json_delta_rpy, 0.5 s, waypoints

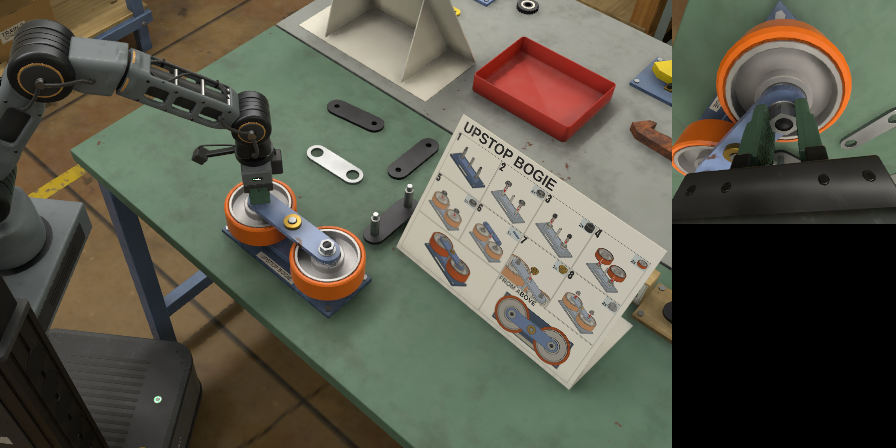R 183 -469 121, 0 0 -100, 96 26 0, 24. Base. Camera -773 -741 1229, 63 8 -78, 13 -99 0

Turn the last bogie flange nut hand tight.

{"arm": {"position": {"x": -0.1, "y": 0.0, "z": 0.0}, "rotation": {"roll": 0.4, "pitch": -0.3, "yaw": -60.7}, "grip": 0.21}, "base": {"forward": -0.2, "left": 0.0, "turn_left": 0.0}}
